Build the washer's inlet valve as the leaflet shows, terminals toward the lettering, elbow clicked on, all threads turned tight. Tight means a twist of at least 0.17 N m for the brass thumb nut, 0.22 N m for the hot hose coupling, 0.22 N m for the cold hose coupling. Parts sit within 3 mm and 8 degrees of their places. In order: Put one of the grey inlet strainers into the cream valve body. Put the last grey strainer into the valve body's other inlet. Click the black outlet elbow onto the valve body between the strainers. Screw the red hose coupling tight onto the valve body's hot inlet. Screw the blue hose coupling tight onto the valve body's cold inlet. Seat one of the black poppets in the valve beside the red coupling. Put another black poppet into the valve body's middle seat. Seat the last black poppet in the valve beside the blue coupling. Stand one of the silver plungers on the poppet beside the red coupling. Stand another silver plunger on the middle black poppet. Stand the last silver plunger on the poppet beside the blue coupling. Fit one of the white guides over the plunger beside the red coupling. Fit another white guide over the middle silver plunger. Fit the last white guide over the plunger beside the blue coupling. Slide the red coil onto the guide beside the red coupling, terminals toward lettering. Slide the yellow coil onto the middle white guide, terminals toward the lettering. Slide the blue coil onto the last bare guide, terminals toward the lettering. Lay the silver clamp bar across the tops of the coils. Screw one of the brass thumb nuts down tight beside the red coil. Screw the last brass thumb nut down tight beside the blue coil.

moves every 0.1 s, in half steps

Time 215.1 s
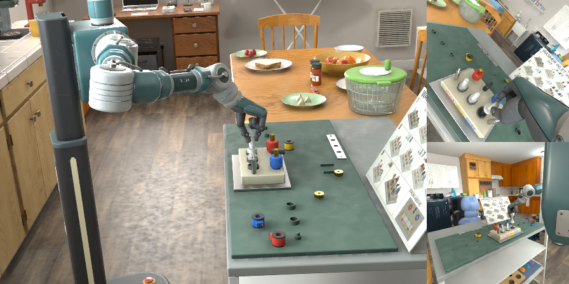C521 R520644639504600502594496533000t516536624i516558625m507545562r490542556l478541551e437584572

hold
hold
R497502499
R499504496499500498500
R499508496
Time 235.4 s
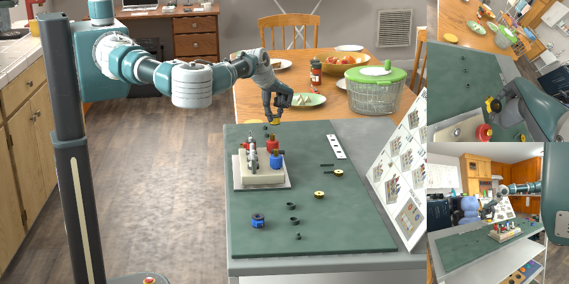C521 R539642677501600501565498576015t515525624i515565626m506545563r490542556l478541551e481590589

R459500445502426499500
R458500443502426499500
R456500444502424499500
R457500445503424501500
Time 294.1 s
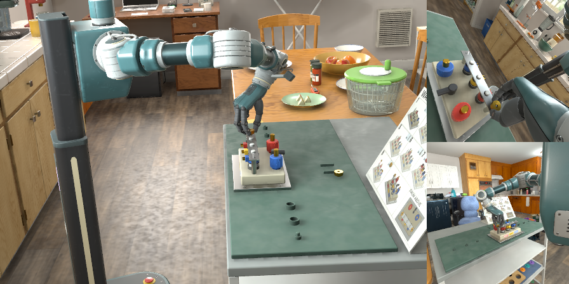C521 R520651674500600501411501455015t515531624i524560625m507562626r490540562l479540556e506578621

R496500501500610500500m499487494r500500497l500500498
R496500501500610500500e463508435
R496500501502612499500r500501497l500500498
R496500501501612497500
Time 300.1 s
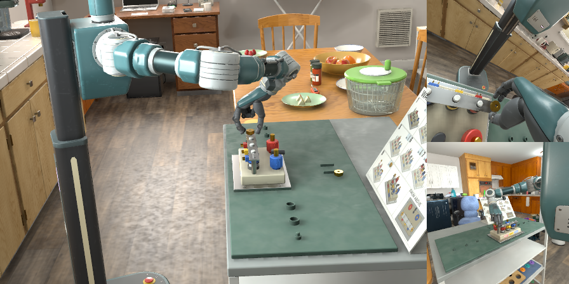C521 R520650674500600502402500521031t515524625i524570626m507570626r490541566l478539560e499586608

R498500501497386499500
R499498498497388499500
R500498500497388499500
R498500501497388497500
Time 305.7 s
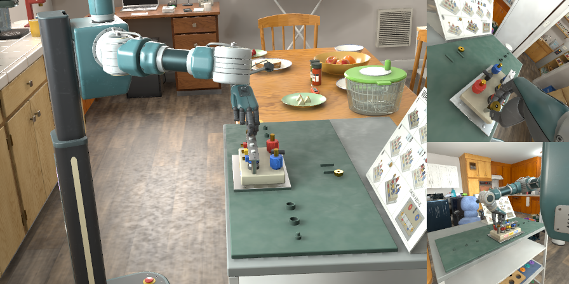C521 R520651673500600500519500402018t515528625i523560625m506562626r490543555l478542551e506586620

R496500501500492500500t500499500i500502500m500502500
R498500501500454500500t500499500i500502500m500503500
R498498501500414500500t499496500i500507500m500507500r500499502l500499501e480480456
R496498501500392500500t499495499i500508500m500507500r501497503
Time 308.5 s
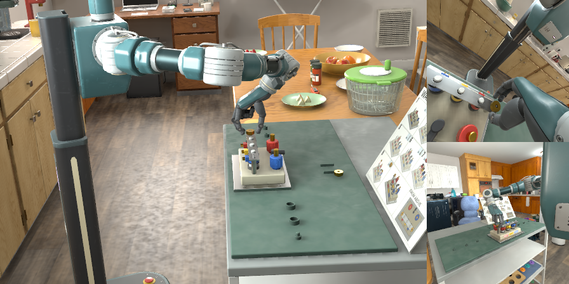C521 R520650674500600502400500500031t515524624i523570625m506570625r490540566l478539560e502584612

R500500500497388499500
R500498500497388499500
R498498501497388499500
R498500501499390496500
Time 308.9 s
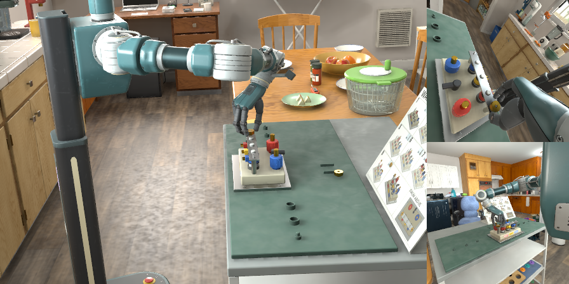C521 R520651674499600501431500428031t515524624i523570625m506570625r490540566l478539560e507585622

R498500501499422496500
hold
hold
hold
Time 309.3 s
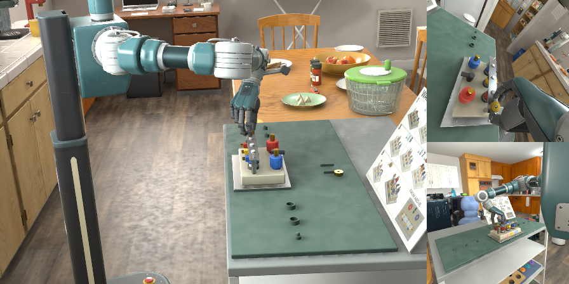C521 R520651673500600501459501409031t515524624i523570625m506570625r490540566l478539560e507584623

R498500501500500500500t500501500i500499500m500499500
R498502501t500505500i500495500m500496500e503492501
hold
Rt500504500i500495500m500496500
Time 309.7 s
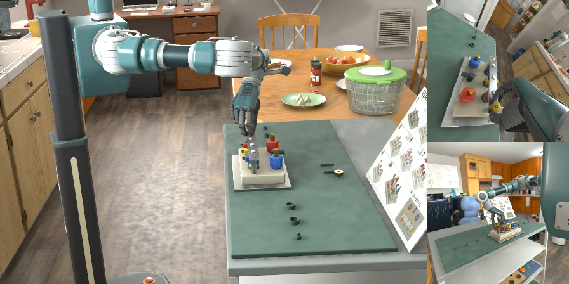C521 R520651673500600501459501409025t515526624i523566625m506567625r490540566l478539560e508583623

Rt500499500i500495500m500496500
Ri500495500m500496500
Ri500495500m500496500
R496500501500506500500i500495500m500496500
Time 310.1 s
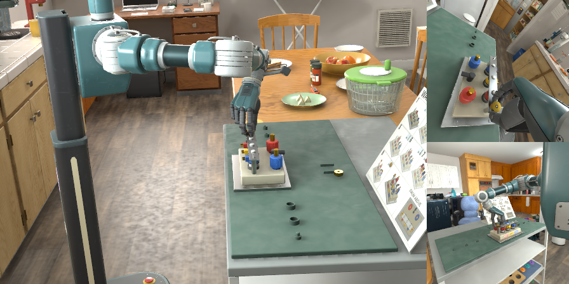C521 R520651673500600501459501409021t515525624i524561626m506562625r490540566l478539560e508583623

R496500501500544500500i500499500m500496500
R498500501499586498500t500507499i500497499m500498499
R498500501500608500500t502520494i498491496m500493496r500500498l501500498
R498498501500612500500t503531489i497485494m499486493r500500497
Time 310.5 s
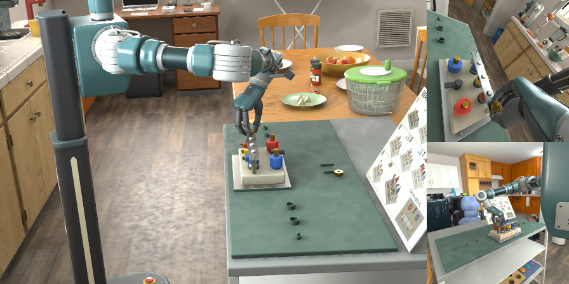C521 R520651673500600501420501440016t515529624i524558625m506562625r490540566l479539559e506586620

R496498501500612500500t504532486i497484493m499483491l501500497
R497498503500610500500i497483493m499482491r500500497
R497498503502610499500r500500497l500500498
R499498503501612497500t503530487r500500497l500500498
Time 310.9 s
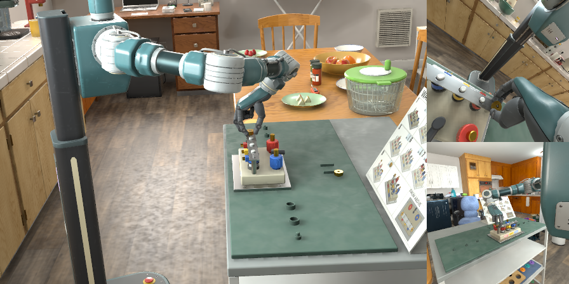C521 R520651673500600500401500516014t516531623i524558625m507562625r490540562l479539556e500589609

R498498501501612497500r500500497l500500498
R499498503502612499500e442458428
R501498502500612500500m498481491r500501497l500501498
R501498502499612498500
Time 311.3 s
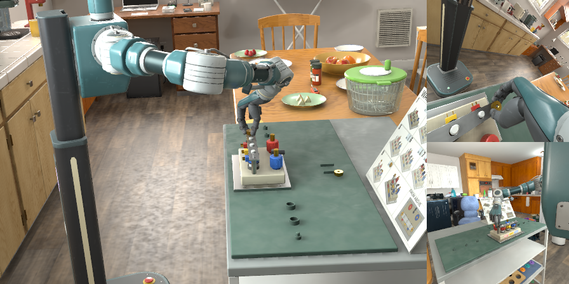C521 R520651674499600500444499583014t516531623i524558625m506562625r490540559l479540554e488584595

R500498500501606497500
R502498499501600496500t502530487r499501499l500501498
R502500499499590496500
R502500499499580498500
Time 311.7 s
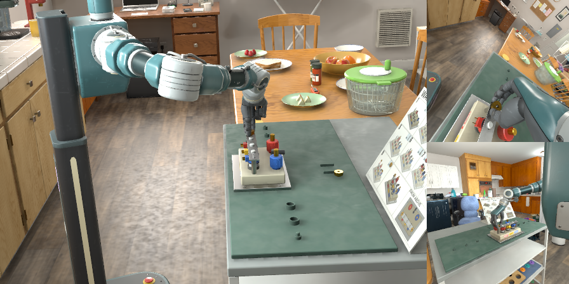C521 R520651674499600500513500599013t517531623i524558625m504561625r490542557l478541551e475584584

R501498497499574498500t500530487i497482492r500501499l500501499
R501498497499572498500
R501500497497570497500
R501498497497570497500i495485493
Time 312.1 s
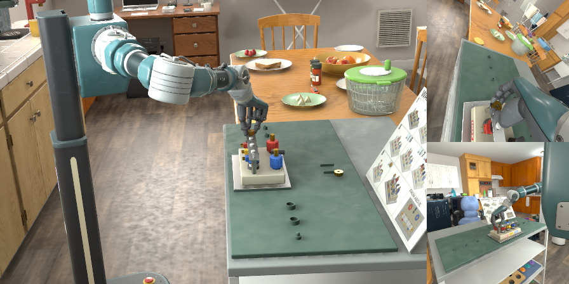C521 R520651674499600501561500580011t517532623i526555624m504561625r490542556l478542551e470585582

R501498497497574497500
R502498495497582499500
R502498495497588499500t498528488i496486494r500501500
R502498495497580497500
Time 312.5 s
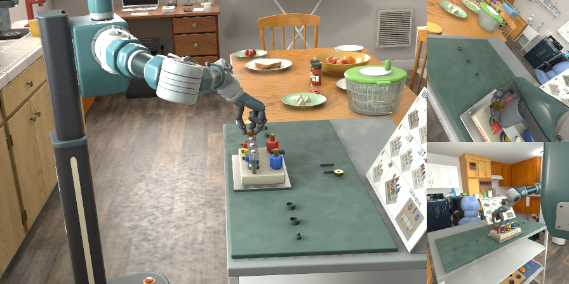C521 R520651675499600502594500534011t517532623i525555624m503561625r490543556l478542551e476586586

R502498493497568497500
R500498494497562499500
R500498494496560499500e552506545
R499498492496560499500
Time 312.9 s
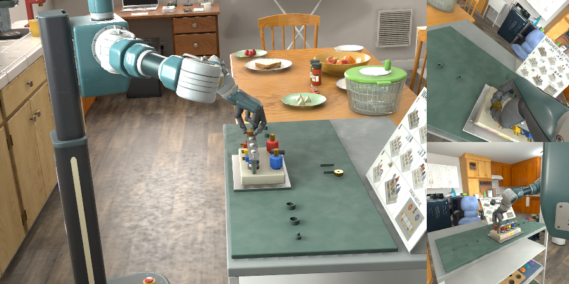C521 R520651675500600503599500489011t514532623i525553624m504562625r490543556l478542551e487588594

R499498492496556499500i495488495m501480490
R497498491496536499500
R497498491
Rt504530487m505478488
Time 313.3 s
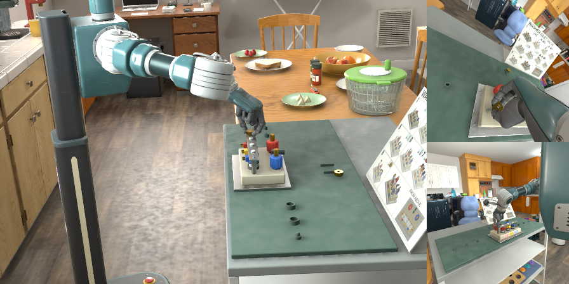C521 R521651675501600502593500464011t511531623i522553624m499562625r490543556l478542551e493590601

hold
hold
Rt502516495i499494497m502488495
Rt500501500i500499500m498499500
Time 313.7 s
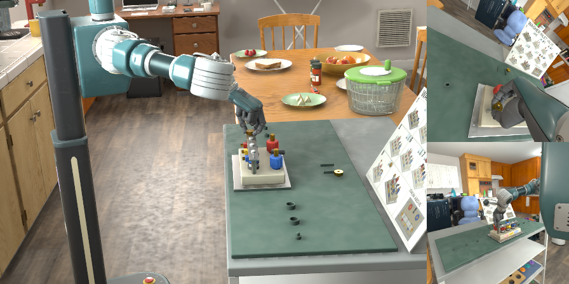C521 R521651675501600502593500464012t512531624i523553624m503563625r490543556l478542551e493590601

R494498489496502501500t500499500i500501500m497500500
R494500489t500499500i499501500m498501500
Rt499499499i499501499m499502499
Rt499499500i499500499m499503500
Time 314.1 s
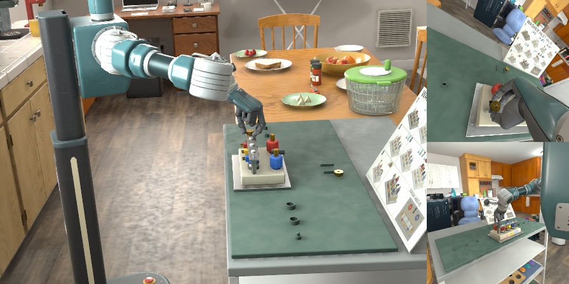C521 R520651674500600502593501463020t512527624i524560626m500564625r490543556l478542551e493590600

Rt500494500i500510499m501509500r500500503l500499501
R496498499t502491500i500514499m502509500r500498506l501498505
R496488499t503494500i499515499m505507500r500499504l500498504
R498476501t502498500i500506500m504502500r500498505l501498506
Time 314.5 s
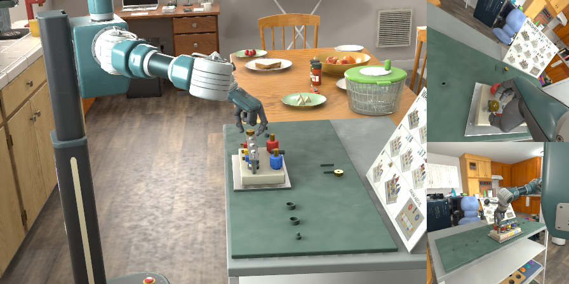C521 R520650673500600501593500463039t514520624i523574625m504573625r490542561l478540555e493589600

R504468499500498500500i500500501m503499500r500498503
R512468493499494498500t501501501r500498503l501500504
R534480481499484498500m501499500r500500502l500500502
R557492469500476500500t500501500r500500502
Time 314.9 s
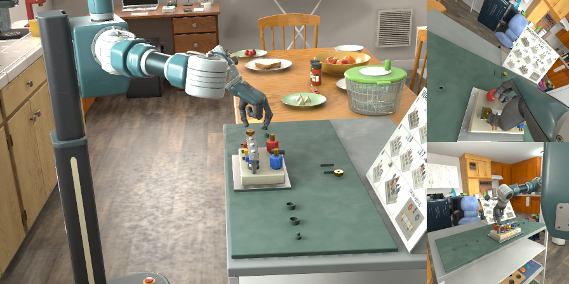C521 R525645671500600501596500471037t515521625i524573626m506572625r490540565l479539559e490587597

R577498455500470500500
R588498449500464500500r500500501
R592498448499462498500
R592498448501462497500
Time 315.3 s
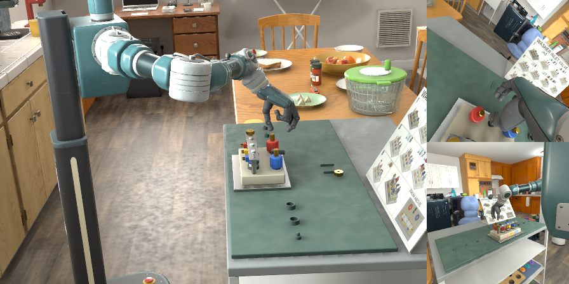C521 R544645660500600500600500495036t515521624i524573626m506572625r490540566l478539559e481586589

R592502448501462497500e479492482
R594506447501462497500e491492493
R590520448499464498500
R585536452499466498500
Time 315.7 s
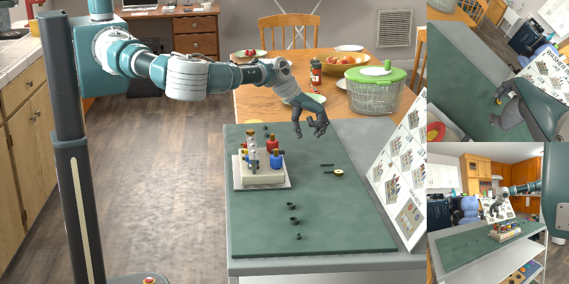C521 R563648649500600501598500521036t515521624i524573626m506572625r490540566l478539559e479585587

R579550454501466497500
R575558456501468497500
R565562462499474498500
R551560471499480498500
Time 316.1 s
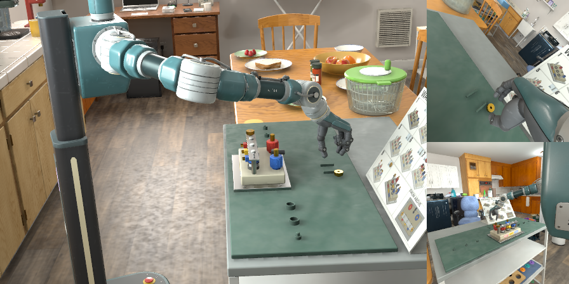C521 R579660641500600501591500541036t515521624i524573626m506572625r490540566l478539559e485588593

R531546485499486498500
R511528494
R500510500
hold
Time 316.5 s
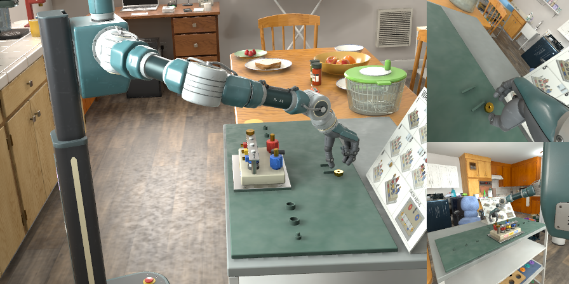C521 R582665639501600501589499545036t515521624i524573626m506572625r490540566l478539559e488591596

hold
hold
hold
R495508504e500516500
R494516506
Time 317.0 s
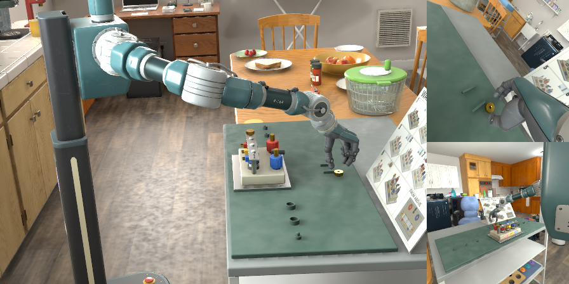C521 R582667639501600501589499545036t515521624i524573626m506572625r490540566l478539559e488592596

R496520506
R498518505
R497520503
R498518501
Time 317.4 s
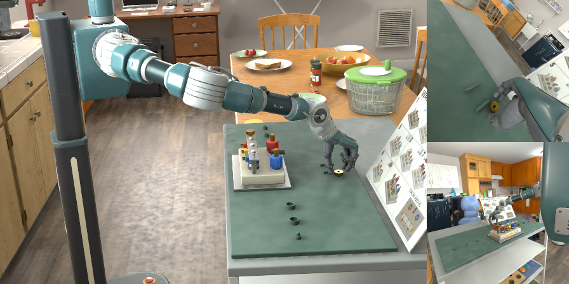C521 R582671640501600501589499545036t515521624i524573626m506572625r490540566l478539559e489594597

R498512501
R496508501
hold
hold
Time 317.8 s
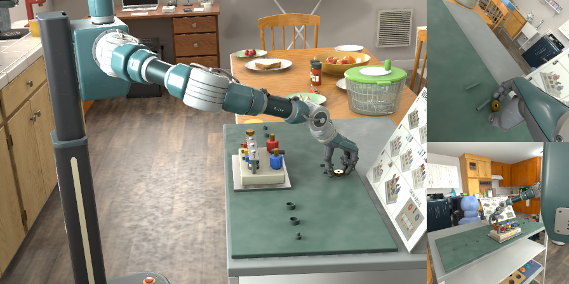C521 R582673640501600501589499545036t515521624i524573626m506572625r490540566l478539559e489595597

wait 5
Rt500505500i500494500m500495500
hold
Ri500494500m500495500
Rt500504500i500494500m500495500
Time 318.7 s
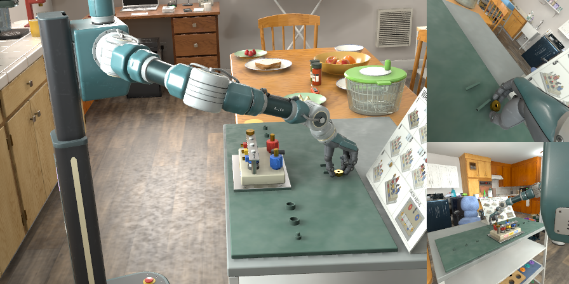C521 R582673640501600501589499545025t515526624i524566626m506567625r490540566l478539559e489595597

Ri500494500m500495500
Rt500504500i500494500m500495500
Rt500504500i500494500m500495500
Rt500503499i500498499m500498499
